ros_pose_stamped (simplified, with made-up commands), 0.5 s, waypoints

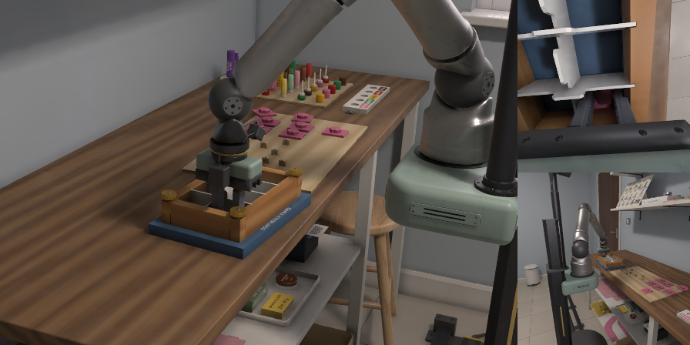R 372 399 38, 0 0 -100, -100 9 0, 27. Base. Camera -174 1616 639, 35 -87 -36, -92 -39 4
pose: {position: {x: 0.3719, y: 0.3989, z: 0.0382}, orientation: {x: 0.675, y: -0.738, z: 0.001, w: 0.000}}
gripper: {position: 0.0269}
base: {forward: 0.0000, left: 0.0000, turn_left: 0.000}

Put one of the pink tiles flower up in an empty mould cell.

pose: {position: {x: 0.3717, y: 0.3989, z: 0.0440}, orientation: {x: 0.676, y: -0.737, z: 0.001, w: 0.000}}
gripper: {position: 0.0419}
